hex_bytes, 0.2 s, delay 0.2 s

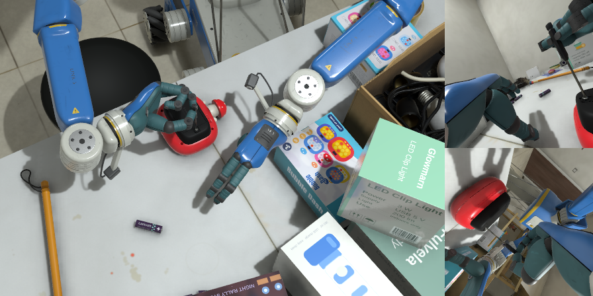R 25 1148 639, 100 8 -3, 3 0 100, 0, tips 18 36 106, 19 52 108, 7 45 63. L 69 1239 541, -53 76 -37, 28 57 77, 85, tips 15 3 124, 21 -97 125, 4 -97 125. Base. Camera 1289, 5 90 44, 100 -6 0

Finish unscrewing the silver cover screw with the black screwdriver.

7E780080293E814812FFF7F17B082F7ED84083B8008008008008008008008008001C4800800800800800800800800800800800800
